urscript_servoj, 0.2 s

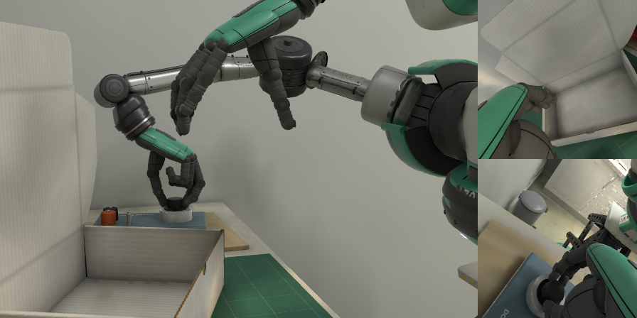R joints 128 38 -129 64 129 -115 -162, 516 -334 72, 0 1 -100, -100 1 0, 24, tips 15 28 124, 24 67 125, 7 67 125, -10 40 65, -22 39 59. L joints 126 36 -76 113 83 -100 75, 464 49 245, -1 0 -100, -100 0 1, 96, tips 15 12 123, 21 -106 124, 4 -106 125, -13 -107 122, -28 -104 102. Torso joints 171. Base. Camera 560 661 296, -16 -98 -15, -99 16 -1
servoj([2.2373, 0.6710, -2.2480, 1.1096, 2.2521, -2.0155, -2.8270]) # right
rq_move(192) # right
set_thumb([0.015, 0.028, 0.124]) # right
set_index([0.024, 0.067, 0.125]) # right
set_middle([0.007, 0.067, 0.125]) # right
set_ring([-0.010, 0.040, 0.065]) # right
set_little([-0.022, 0.039, 0.059]) # right
servoj([2.2047, 0.6284, -1.3209, 1.9682, 1.4456, -1.7442, 1.3089]) # left
rq_move(0) # left
set_thumb([0.015, 0.012, 0.123]) # left
set_index([0.021, -0.106, 0.124]) # left
set_middle([0.004, -0.106, 0.125]) # left
set_ring([-0.013, -0.107, 0.122]) # left
set_little([-0.028, -0.104, 0.102]) # left
set_torso([0.171])
set_base([0.000, 0.000, 0.0000])

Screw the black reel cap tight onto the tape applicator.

servoj([2.2181, 0.7070, -2.2292, 1.0822, 2.3346, -1.9848, -2.6376]) # right
rq_move(238) # right
set_thumb([0.019, 0.062, 0.109]) # right
set_index([0.022, 0.049, 0.119]) # right
set_middle([0.006, 0.050, 0.117]) # right
set_ring([-0.010, 0.040, 0.063]) # right
set_little([-0.020, 0.039, 0.057]) # right
set_base([0.000, 0.000, -0.0002])
